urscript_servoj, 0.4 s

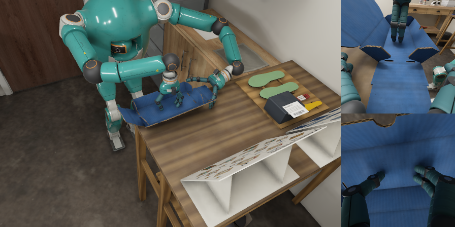R joints 111 29 -62 76 81 -99 -17, 551 30 879, 5 0 -100, 6 100 1, 59, tips 0 -36 145, 12 41 145, -12 39 146. L joints 72 76 -52 84 157 -63 -2, 547 187 886, 2 -95 -32, -100 -2 0, 126, tips 0 97 129, 12 -99 132, -12 -96 133. Torso joints 377. Base. Camera 1222 -403 1716, -56 37 -74, 49 87 7
servoj([1.9329, 0.5078, -1.0766, 1.3351, 1.4063, -1.7323, -0.2986]) # right
rq_move(136) # right
set_thumb([0.000, -0.036, 0.145]) # right
set_index([0.012, 0.041, 0.145]) # right
set_middle([-0.012, 0.039, 0.146]) # right
servoj([1.2635, 1.3217, -0.9077, 1.4576, 2.7391, -1.0990, -0.0306]) # left
rq_move(0) # left
set_thumb([0.000, 0.097, 0.129]) # left
set_index([0.012, -0.099, 0.132]) # left
set_middle([-0.012, -0.096, 0.133]) # left
set_torso([0.377])
set_base([0.000, 0.000, 0.0000])

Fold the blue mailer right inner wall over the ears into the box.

servoj([1.9148, 0.5083, -1.0885, 1.3376, 1.3956, -1.7212, -0.2992]) # right
rq_move(129) # right
set_thumb([0.000, -0.040, 0.146]) # right
set_index([0.012, 0.039, 0.146]) # right
set_middle([-0.012, 0.040, 0.146]) # right
servoj([1.2191, 1.2291, -0.8114, 1.4927, 2.6320, -1.0397, 0.0570]) # left
set_thumb([0.000, 0.091, 0.134]) # left
set_index([0.012, -0.094, 0.135]) # left
set_middle([-0.012, -0.092, 0.136]) # left
